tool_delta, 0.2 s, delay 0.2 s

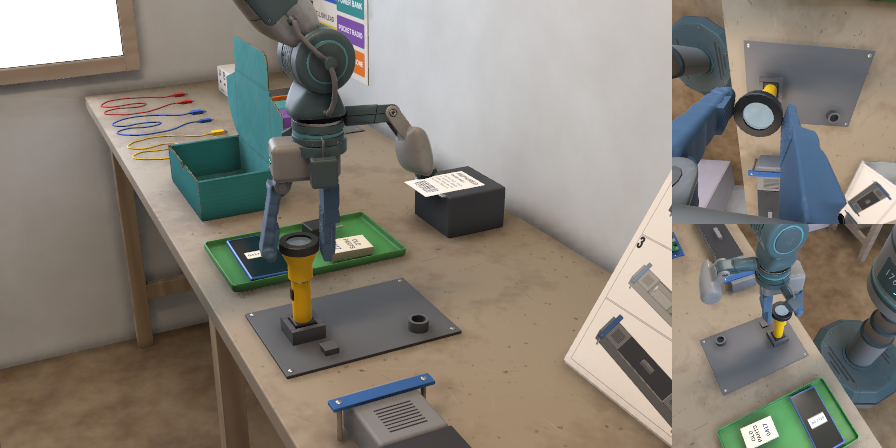R -30 461 961, 0 100 0, 98 1 19, 59. Camera 590, -1 41 91, 100 2 0

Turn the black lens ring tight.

R523489500499500396500
